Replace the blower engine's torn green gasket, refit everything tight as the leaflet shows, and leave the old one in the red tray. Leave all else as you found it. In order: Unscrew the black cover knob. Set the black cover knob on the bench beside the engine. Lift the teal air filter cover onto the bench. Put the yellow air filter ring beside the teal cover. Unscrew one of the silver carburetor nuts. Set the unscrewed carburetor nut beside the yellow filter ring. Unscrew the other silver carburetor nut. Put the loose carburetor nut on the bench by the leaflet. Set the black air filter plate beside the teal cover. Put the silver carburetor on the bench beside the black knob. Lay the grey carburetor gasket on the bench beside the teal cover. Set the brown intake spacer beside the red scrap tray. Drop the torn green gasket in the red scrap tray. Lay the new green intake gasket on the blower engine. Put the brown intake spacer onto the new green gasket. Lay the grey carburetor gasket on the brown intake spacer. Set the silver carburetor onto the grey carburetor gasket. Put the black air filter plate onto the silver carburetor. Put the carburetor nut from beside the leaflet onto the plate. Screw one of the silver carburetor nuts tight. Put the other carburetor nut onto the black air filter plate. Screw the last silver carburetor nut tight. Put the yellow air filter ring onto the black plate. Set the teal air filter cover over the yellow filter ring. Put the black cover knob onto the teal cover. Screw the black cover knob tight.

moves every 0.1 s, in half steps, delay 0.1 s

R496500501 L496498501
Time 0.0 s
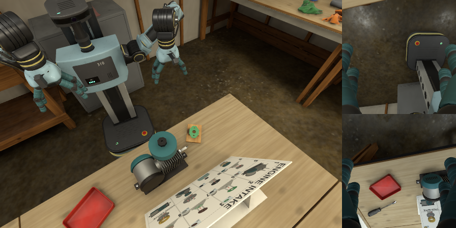C552 R406596346500600500593500537112t519434631i519566631m481566631r481434631e353579387 L491618394500600500407500463112t519566631i519434631m481434631r481566631e495589466

R496496501 L496496501
R496488501e502490499 L496486501e499488498
R497474503e502476499 L498472501e499474498
R497458503e502460499 L499458503e499458498
R497444503e508454498 L499444503e499448496
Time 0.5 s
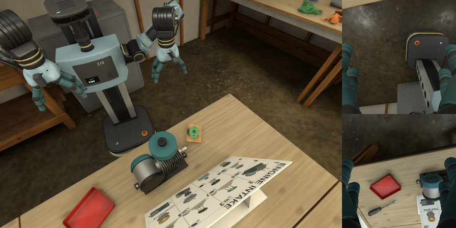C552 R406595346500600500593500537112t519434631i519566631m481566631r481434631e354578387 L491616394500600500407500463112t519566631i519434631m481434631r481566631e495588466

R498436501e516448505 L497434503e499442496
R498436501e514444506 L496434501e498440494
R496436501e513442508 L498436501e499440496
R496438501e506442505 L498438501e499442496
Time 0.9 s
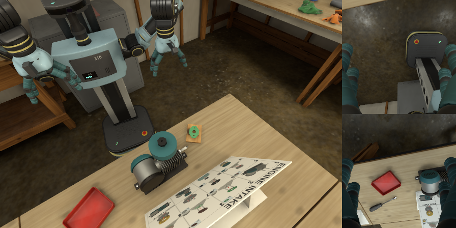C552 R406585346500600500593500537112t519434631i519566631m481566631r481434631e355569388 L491606395500600500407500463112t519566631i519434631m481434631r481566631e495579466

R496440501e502444499 L496440501e499442498
R496442501e499444496 L496442501e499442498
R496440501e503444501 L496440501e499440498
R496440501e502444499 L498440501e499440498
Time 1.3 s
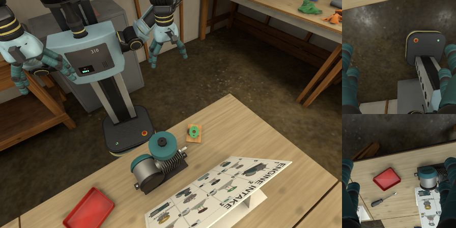C552 R406575346500600500593500537112t519434631i519566631m481566631r481434631e355559388 L491597395500600500407500463112t519566631i519434631m481434631r481566631e495569466

R497440503e504442499 L498438501e499440498
R497440503e501444497 L498440501e499440498
R496440501e502444499 L496438501e499440496
R496442501e501444496 L496440501e499442498
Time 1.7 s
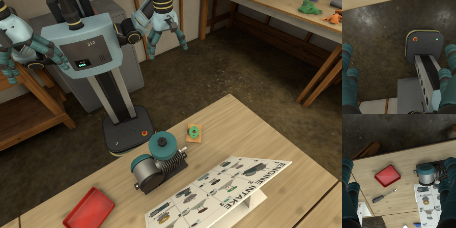C552 R406566346500600500593500537112t519434631i519566631m481566631r481434631e356550388 L491587394500600500407500463112t519566631i519434631m481434631r481566631e495559466

R496442501e501446496 L496442501e499442498
R496448501e492448488 L496448501e502444499
R496458501e486448488 L496458501e503450501
R496474501e489464491 L497472503
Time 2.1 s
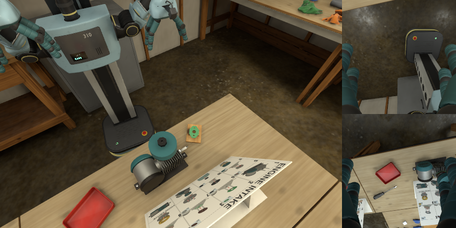C552 R406556346500600500593500537112t519434631i519566631m481566631r481434631e355540388 L491577394500600500407500463112t519566631i519434631m481434631r481566631e495550466

hold
hold
L498496501
hold
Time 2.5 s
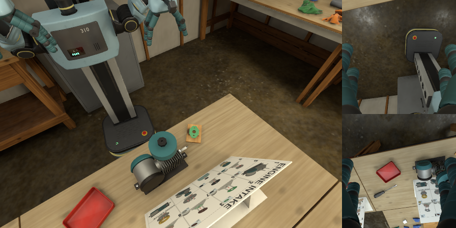C552 R406553346500600500593500537112t519434631i519566631m481566631r481434631e353535387 L491574395500600500407500463112t519566631i519434631m481434631r481566631e495546466

hold
hold
hold
B505501502
B514503506
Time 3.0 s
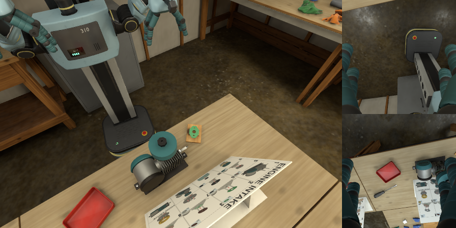C552 R406553346500600500593500537112t519434631i519566631m481566631r481434631e353535387 L491574394500600500407500463112t519566631i519434631m481434631r481566631e495546466

B524505510
B532507514
B540510518
B547511521
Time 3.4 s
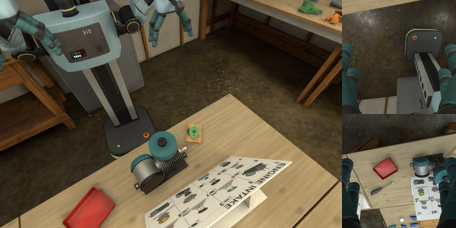C552 R414553339500600500592500539112t519434631i519566631m481566631r481434631e361536379 L497574390500600500408500461112t519566631i519434631m481434631r481566631e500545462

B553512523
B556513524
B557514524
B556513524
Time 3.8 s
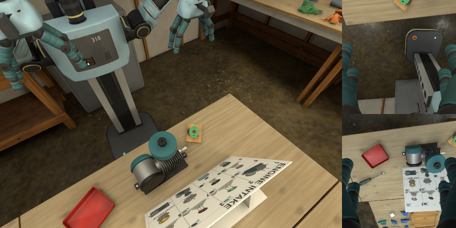C552 R434553324500600500589500545112t519434631i519566631m481566631r481434631e379535360 L515574380500600500411500455112t519566631i519434631m481434631r481566631e513546452

B553513524
B549512522
B543510519
B536508516
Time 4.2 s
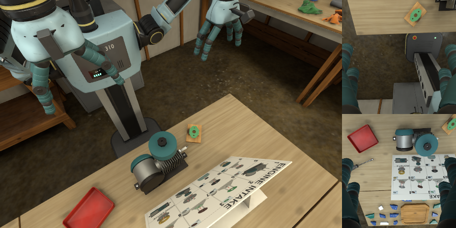C552 R458553309500600500586500551112t519434631i519566631m481566631r481434631e399535341 L534574370500600500414500449112t519566631i519434631m481434631r481566631e526546442

B528506512
B518504508
B508502503
hold
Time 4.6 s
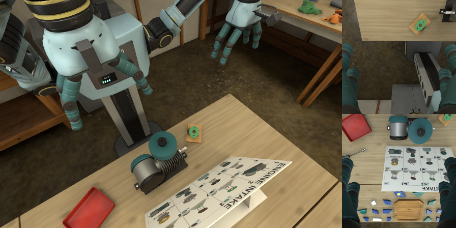C552 R471553301499600500584500554112t519434631i519566631m481566631r481434631e410535332 L545574365500600500416500446112t519566631i519434631m481434631r481566631e534546438

hold
hold
hold
hold
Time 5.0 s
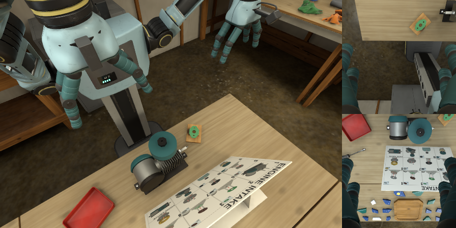C552 R470552302500600500584500554112t519434631i519566631m481566631r481434631e410535331 L544574366500600499416500446112t519566631i519434631m481434631r481566631e534546437

hold
hold
hold
hold
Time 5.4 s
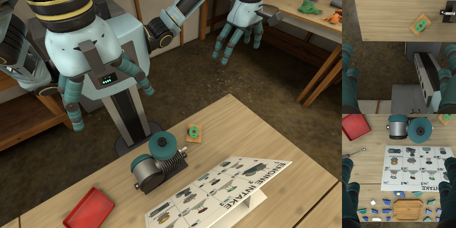C552 R471553301500600500584500554112t519434631i519566631m481566631r481434631e411535331 L545574366500600500416500446112t519566631i519434631m481434631r481566631e534546437

hold
hold
R499506503500510500500t500511500i500490500m500490500r500510500 L496506499500506500500
R500514506500522500500t500512500i500488500m500488500r500512500e490502488 L494516500500516500500e512516498
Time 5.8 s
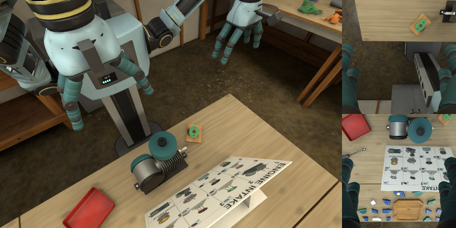C552 R471553301500600500584500554112t519434631i519566631m481566631r481434631e411535331 L545574366500600500416500446112t519566631i519434631m481434631r481566631e534546437

R503528510500544500500t500511500i500489500m500489500r500511500e483504478 L489534497500530500500e527532498
R508542512500566500500t500510499i500490499m500490499r500510499e476508470 L488552495500546500500e535548497
R513558515499588498500t500511500i500489500m500489500r500511500e474508472 L484572490500564500500
R514566519499602498500t500511500i500489500m500489500r500511500e475506474 L482590489500580500500
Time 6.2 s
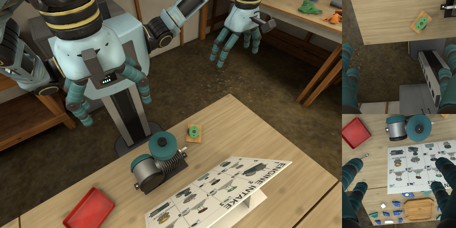C552 R472557302499600500593501536089t519448631i519553631m481553631r481447631e408536329 L544579365500600500409500458112t519566631i519434631m481434631r481566631e538550437

R516572522499610498500t500512500i500489500m500489500r500511500e479510475 L477604488500592500500
R516574524501614497500t500512500i500489500m500489500r500511500e485508480 L475610489500598500500
R516574522501614497500t500512500i500489500m500489500r500511500e491510480 L474614490498602501500
R517574522502616499500t500505500i500489500m500489500r500511500e496510482 L475616489499602503500
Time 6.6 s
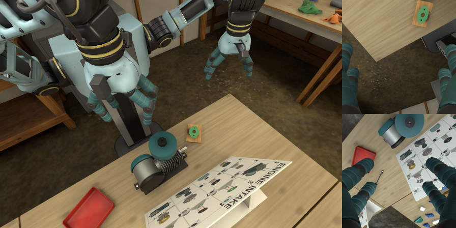C552 R475568305500600499597500478061t519463631i519540631m481540631r481460631e404537325 L541595363500600501400500505112t519566631i519434631m481434631r481566631e542557437

R517574522502616499500t500504500i500495500m500495500r500505500e500514479 L475614489499600503500
R517576522500616500500t500502500i500495500m500495500r500505500e504518480 L475608489498594501500
R517576522499616498500t500509498i500488497m500488497r500512497e505518482 L478594490498584501500e517540488
R517574522499616498500t500501499i500498499m500498499r500502499e508520481 L481578492498570501500e515538487
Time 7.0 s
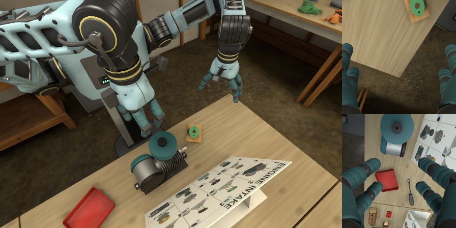C552 R478581309499600500564501423046t519470631i519532631m481532631r481468631e404538322 L537614361500600500419500558112t519566631i519434631m481434631r481566631e546564437

R517574522499616498500t500499500e511520482 L486556494500552500500e511530488
R517574522499614498500i500504501m500504501r500496501e514520483 L491538497500534500500
R515568520499606498500i500502501m500502501r500498501e515514493 L493520498500520500500
R512560519501594497500e515514495
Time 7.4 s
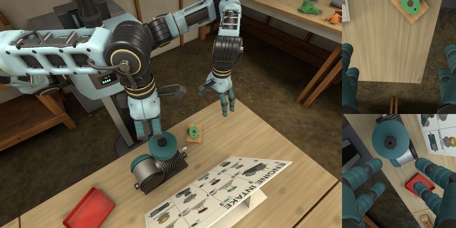C552 R482593312499600500503500400041t519471631i519529630m481529630r481471630e406541320 L535625360500600500443500582112t519566631i519434631m481434631r481566631e548569435

R509546514501572497500e512516492
R506532511500550500500e510514491
R502518506500528500500e506508494
R499508503500514500500
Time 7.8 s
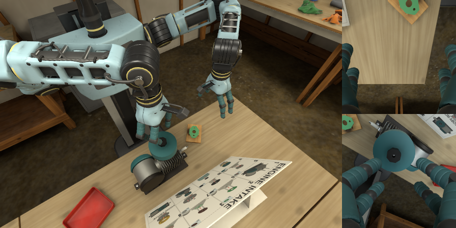C552 R484602315500600500459500409042t519471631i519529631m481529631r481471631e407544319 L535626360500600500446500584112t519566631i519434631m481434631r481566631e548569435

hold
hold
hold
hold
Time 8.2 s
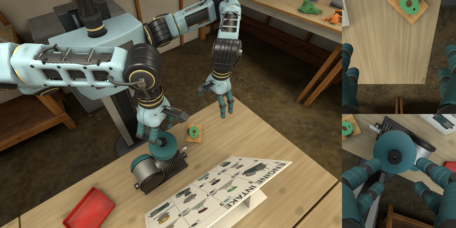C552 R484603315500600500454500411042t519471631i519529631m481529631r481471631e408544318 L535626360500600500446500584112t519566631i519434631m481434631r481566631e548569435

hold
R496498501 L496498501
R494498502
hold
L496496501
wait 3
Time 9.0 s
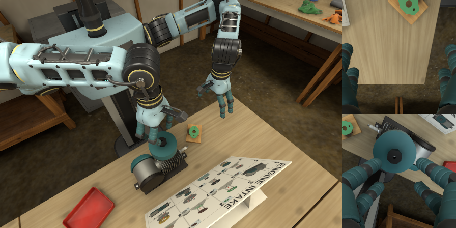C552 R484603315500600500454500411042t519471631i519529631m481529631r481471631e407544318 L535626360500600500446500584112t519566631i519434631m481434631r481566631e548569435

R495508504500502500500
R490518509500506500500
R486538517500512500500
R483556524499516498500
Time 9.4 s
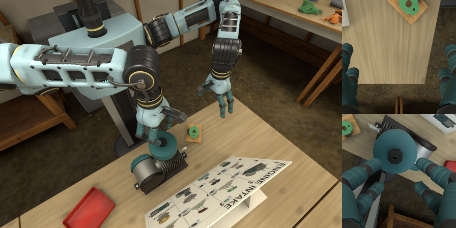C552 R484605316500600500452500412042t519471631i519529631m481529631r481471631e407544318 L535626360500600500446500584112t519566631i519434631m481434631r481566631e548569435

R481568527499518498500
R483570524499516498500
R486560517e503508495
R492550509502506499500e507508496
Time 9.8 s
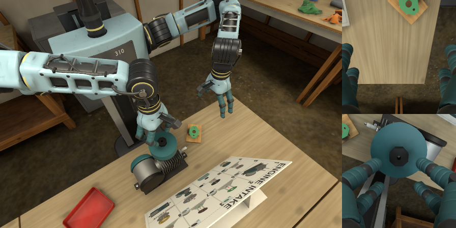C552 R481616320500600499444500417042t519471631i519529631m481529631r481471631e406544317 L535626360500600500446500584112t519566631i519434631m481434631r481566631e548569435

R495538504
R496528501
hold
hold
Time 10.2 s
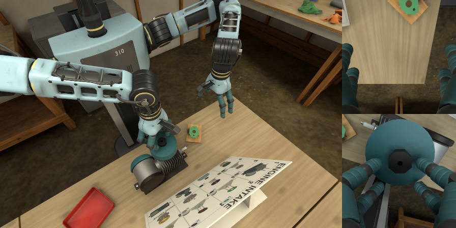C552 R481622320500600500443500418042t519471631i519529631m481529631r481471631e407545316 L535626360500600500446500584112t519566631i519434631m481434631r481566631e548569435

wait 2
Rt500511500i500489500m500489500r500511500
R496500501498498501500t500509498i500486497m500486497r500514497
Rt500503500i500496500m500496500r500504500
Rt500503500i500498500m500497500r500503500
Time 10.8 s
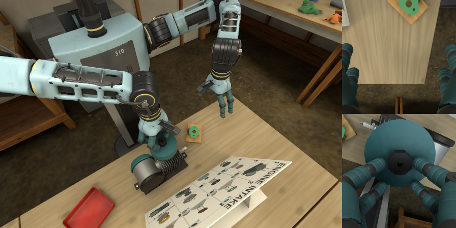C552 R481623320500600500443500418029t519478631i519523631m481522631r481478631e407546316 L535626360500600500446500584112t519566631i519434631m481434631r481566631e548569435

R498498501500498500500t500515495i500476491m500479492r500521492
R497498499500490500500t500529486i500458475m500460476r500540476
R494498494500454500500t500534480i500451462m500456465r500544465
R492498488500412500500t500530483i500454467m500472478r500528478e490524476
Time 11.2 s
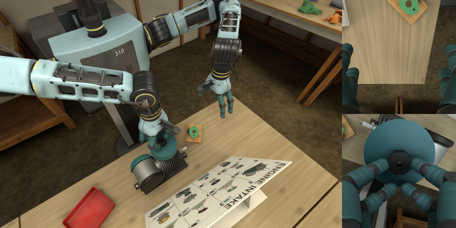C552 R481623320500600500444500417023t519481630i519521631m481505626r481495626e407546316 L535626360500600500446500584112t519566631i519434631m481434631r481566631e548569435

R492498482500378500500t500528486i500456472m500474482r500526482e488532468
R495498478500364500500t500526488i500458475m500477485r500523485e492538467
R502498479502360499500t500525488i500460476m500478486r500522486e495538470
R506498479502358499500t500524489i500461478m500480487r500521487e500538473
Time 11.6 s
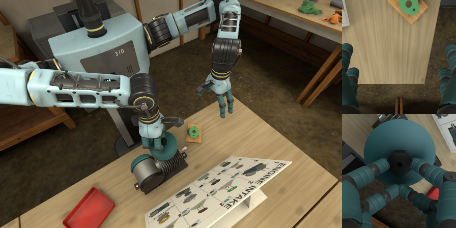C552 R480623318500600499498499400023t519482630i519520631m481505625r481495625e406550312 L535626360500600500446500584112t519566631i519434631m481434631r481566631e548569435

R511498482500358500500t500523490i500463480m500481488r500519488e505538477
R514498485500358500500t500522491i500464481m500482489r500518489e510538480
R517498488500358500500t500521491i500465482m500483490r500517490e514536485
R518498492500358500500t500521492i500467483m500484491r500516491e517534488 L499500503
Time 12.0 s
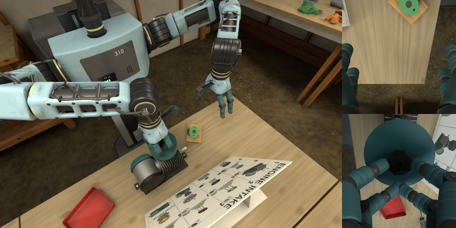C552 R481623314500600500570500429023t519481630i519520631m481505626r481495626e406556308 L534626360500600500446500584112t519566631i519434631m481434631r481566631e548569435

R520498498500358500500t500520492i500468484m500485492r500515492e518532492
R522498503500358500500i500468485m500486492r500514492e522530495
R521498508500356500500t500519493i500470486m500487493r500513493e522528497
R521498512500356500500t500518493i500471487m500488493r500512493e523526499
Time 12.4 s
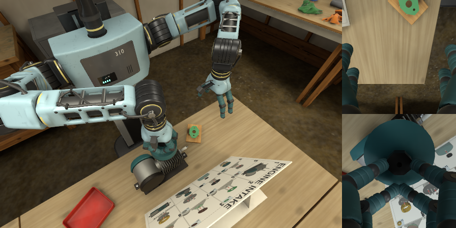C552 R485623312500600500600500501023t518481630i519520631m481505626r481495626e409561306 L535626360500600500446500584112t519566631i519434631m481434631r481566631e548569435

R518498517500358500500i500472487m500489494r500511494e521526500
R515498520500358500500t500517494i500473488m500490495r500510495e519524500
R510498524500358500500t500516494i500474489e517522501
R506500525500358500500m500491495r500509495e515520500
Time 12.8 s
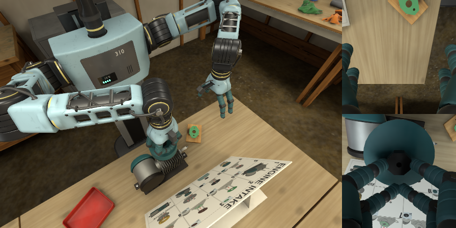C552 R488623314500600500568500573023t518481630i519520631m481506626r481495626e412565306 L535626360500600500446500584112t519566631i519434631m481434631r481566631e548569435

R500500527500358500500i500475490m500491496r500509496e510518499
R496500527500358500500t500516495i500476490m500492496r500508496e508516498
R491500526500358500500e503516495
R487500525500356500500t500515495e500516494
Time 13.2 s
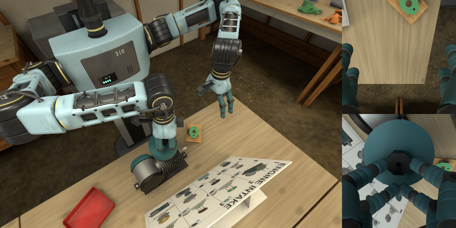C552 R490623317500600500495500600024t518480630i519520631m481506626r481494626e413568306 L535626360500600500446500584112t519566631i519434631m481434631r481566631e548569435

R484500522500356500500i500478491m500493497r500507497e498516492
R481500519500358500500t500514495i500479492m500494497r500506497e493516492
R477500514500358500500t500513496i500480493m500495498r500505498e491516490
R476500510500366500500i500481493m500496498r500504498e488516489
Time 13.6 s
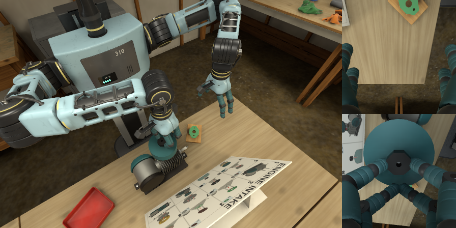C552 R488623321500600500424501565024t518480631i519520631m481506627r481494627e413570305 L535626360500600500446500584112t519566631i519434631m481434631r481566631e548569435

R481500506500402500500t500512496
Ri500482493m500497498r500503498
R494500502500480500500i500483494m500497499r500503499
hold
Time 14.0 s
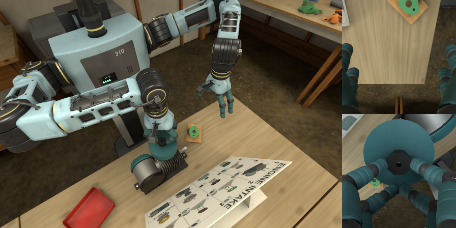C552 R485622322501600500401501510024t518480631i519520631m481506627r481494627e411572303 L535626360500600500446500584112t519566631i519434631m481434631r481566631e548569435

Ri500481493m500496498r500504498
hold
Rt500506498i500490497m500498499r500502499
Rt500501500i500501500m500501500r500499500
Rt500498500i500502500m500502500r500498500
R496500501500502500500t500496500i500504500m500504501r500496501
R500500500500528500500t500493500i500506500m500512502r500488502
R508500498500572500500t500493500i500506500m500515503r500485503
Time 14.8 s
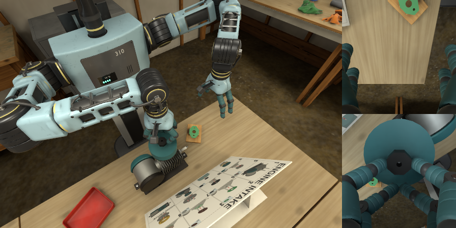C552 R485623322500600500400500508029t518478631i519523631m481508627r481492627e411572303 L535626360500600500446500584112t519566631i519434631m481434631r481566631e548569435

R515498493500612500500t500498500i500502500m500514503r500486503e514490510
R516498491500636500500m500509502r500491502e514484512
R515498487500646500500m500505501r500494501e510482512
R511498482500648500500m500503501e509486510
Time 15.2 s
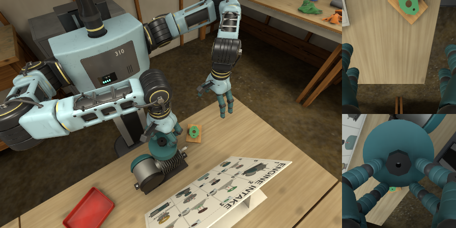C552 R487623321500600500417500556038t518473631i519527631m481523630r481477630e413571304 L535626360500600500446500584112t519566631i519434631m481434631r481566631e548569435

R508498479499650498500e504486507
R503498478499650498500e500486506
R497500478499650498500m500501500e497484505
R493498479500648500500e490484503
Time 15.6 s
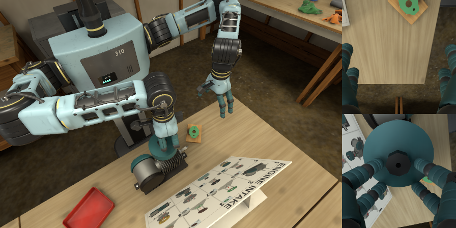C552 R489623318500600500486500599037t518473631i519527631m481526631r481474631e414568306 L535626360500600500446500584112t519566631i519434631m481434631r481566631e548569435

R489498478500648500500e488482502
R484498482500648500500e487482500
R480500483500650500500e481480500
R477500488499650498500e481478500
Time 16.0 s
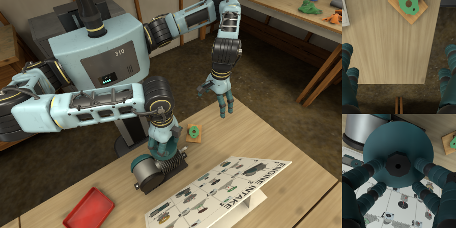C552 R488623315500600500565500576037t518473631i519527631m481526631r481474631e412565306 L535626360500600500446500584112t519566631i519434631m481434631r481566631e548569435

R475498493499650498500e480476502
R474498498502648499500e480474504
R473498502502648499500e481474506
R475498506502648499500e483472507
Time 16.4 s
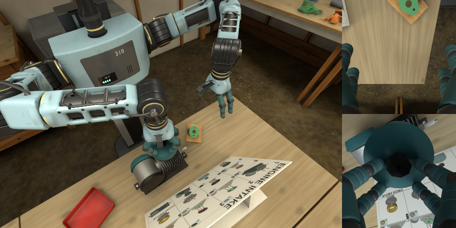C552 R485623313500600499600500502037t518473631i519527631m481526631r481474631e408561306 L535626360500600500446500584112t519566631i519434631m481434631r481566631e548569435

R476498512500650500500e487470511
R480498515500650500500e490468514
R483498520500650500500e493466519
R486498523500648500500e499464523
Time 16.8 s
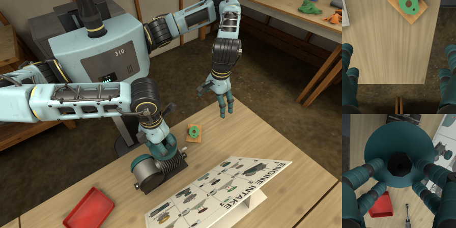C552 R481623314500600500568500427037t518473631i519527631m481526631r481474631e406556308 L535626360500600500446500584112t519566631i519434631m481434631r481566631e548569435

R491500524500648500500e505464528
R497500524500648500500e508464531
R501500523500650500500e513464536
R507498521500650500500e518466538
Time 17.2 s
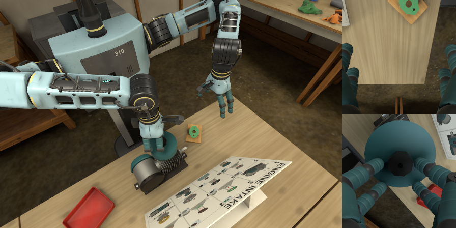C552 R480623318500600500491500400037t518473631i519527631m481526631r481474631e406550312 L535626360500600500446500584112t519566631i519434631m481434631r481566631e548569435

R507498517499624498500e517472534
R504498511499580498500e512482524
hold
hold
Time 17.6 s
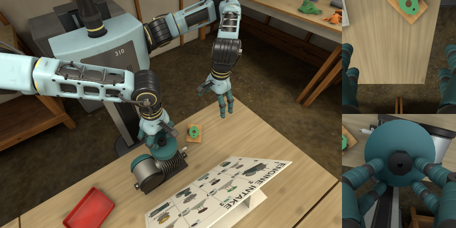C552 R482623321500600499427500431037t518473631i519527631m481526631r481474631e408545318 L535626360500600500446500584112t519566631i519434631m481434631r481566631e548569435

hold
hold
Rt500504500i500495500m500495500r500504500
R498498501502498499500
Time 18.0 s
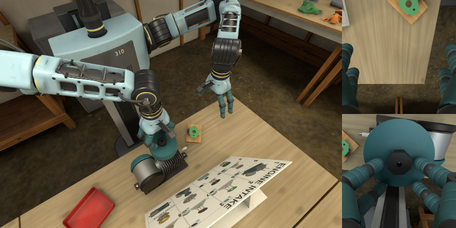C552 R482623321500600499424500435037t518474631i519527631m481526631r481474631e408544318 L535626360500600500446500584112t519566631i519434631m481434631r481566631e548569435

Rt500504500i500495500m500495500
R497500499502490499500t500504500i500495500m500495500r500504500
R494500494500452500500t500504500i500500499m500496500r500504500
R490500488500406500500t500504500i500500499e491524471
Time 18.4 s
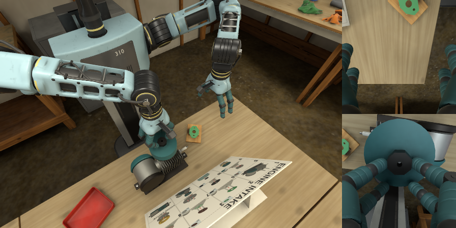C552 R482623321500600500426500433028t518479631i519522632m481520631r481479631e408545318 L535626360500600500446500584112t519566631i519434631m481434631r481566631e548569435

R488500483500372500500t500506498i500487496m500490496r500509497e487532464
R489498478500356500500t500519491i500465484m500470485r500529486e487536464
R493498477500352500500t500530483i500451468m500458470r500541471e491540465
R499498477500352500500t500529484i500454469m500468476r500533477e497540470
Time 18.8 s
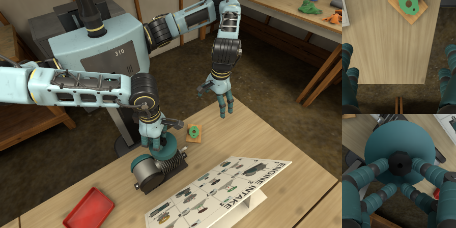C552 R480623318500600500485500401024t518481630i519521631m481505625r481494626e406549313 L535626360500600500446500584112t519566631i519434631m481434631r481566631e548569435

R504498480499350498500t500528486i500457473m500476483r500525483e502540472
R508498481499350498500t500525489i500460477m500479487r500522487e505538477
R514498483499350498500t500523489i500462479m500481488r500520488e511538482
R517498488500352500500t500522491i500464481m500483490r500518490e517538486
